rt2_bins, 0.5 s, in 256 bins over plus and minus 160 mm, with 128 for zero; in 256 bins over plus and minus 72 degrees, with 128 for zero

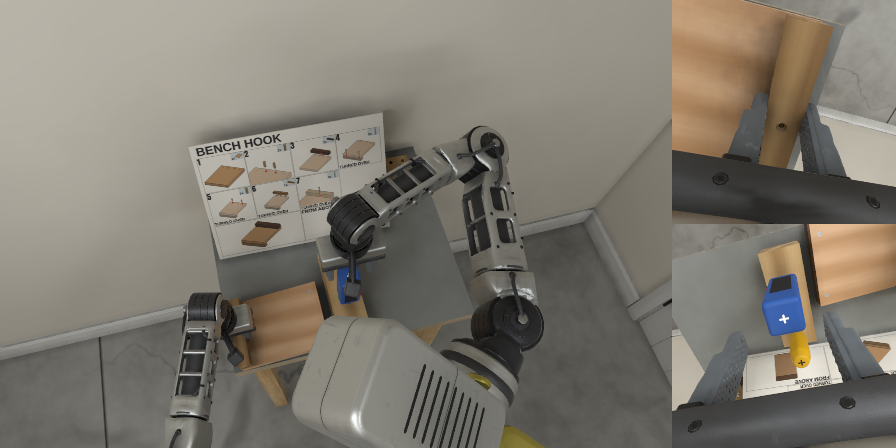R 327 -186 283, 0 -1 -100, 65 76 0, 64. L 486 1 46, -8 -10 -99, 64 75 -13, 27. Base. Camera 120 143 1253, 26 -36 -90, -81 -58 0

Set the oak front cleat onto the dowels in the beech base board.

0 128 128 128 128 128 128 106 128 127 122 128 128 128 162 128 128 128
